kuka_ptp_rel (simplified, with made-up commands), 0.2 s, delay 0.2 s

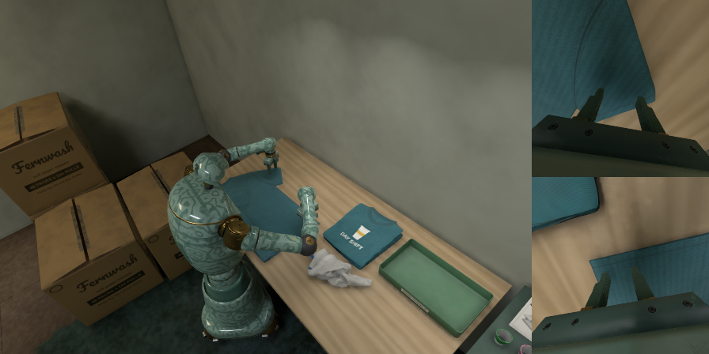R joints 71 33 -69 97 109 -120 5, 503 -161 49, -1 1 -100, -100 -6 1, 37. L joints 70 39 -56 72 104 -118 0, 584 326 48, -2 1 -100, 90 43 -1, 57. Torso joints 277. Base. Camera -119 -1101 1428, 31 68 -67, 84 -52 -14

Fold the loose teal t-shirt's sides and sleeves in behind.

R: PTP_REL {A1 -0.11, A2 -1.57, A3 0.37, A4 -3.19, A5 -1.19, A6 0.59, A7 -2.10}
L: PTP_REL {A1 1.14, A2 -2.67, A3 0.92, A4 -6.67, A5 -2.80, A6 1.58, A7 -11.01}
L: GRIP(50.7)
